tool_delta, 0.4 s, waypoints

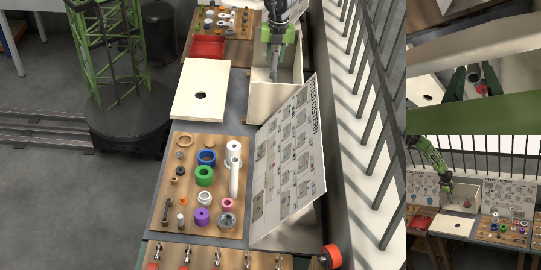R 234 918 1274, 0 100 0, 99 0 -13, 34. Base. Camera 1819, -1 71 70, 100 2 0

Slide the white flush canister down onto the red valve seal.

R499500451 B500500500
